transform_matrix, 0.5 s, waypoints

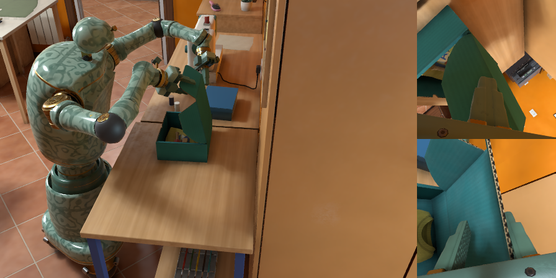R 550 -19 289, 67 55 -49, 57 4 82, 43. L 595 166 218, 18 -75 -64, 61 -42 67, 0. Base. Camera 806 -1396 1026, -10 81 -58, 99 13 0
right matrix: -0.476 0.567 0.672 0.550 0.832 0.042 0.554 -0.019 0.285 0.823 -0.491 0.289; gripper: 0.043
left matrix: 0.772 0.609 0.182 0.595 0.511 -0.424 -0.748 0.166 -0.378 0.670 -0.638 0.218; gripper: 0.000
base: 0.000 0.000 0.000

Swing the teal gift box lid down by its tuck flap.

right matrix: -0.474 0.575 0.667 0.544 0.832 0.045 0.553 -0.020 0.288 0.817 -0.500 0.260
left matrix: 0.771 0.610 0.183 0.595 0.513 -0.425 -0.746 0.166 -0.377 0.669 -0.640 0.218; gripper: 0.004
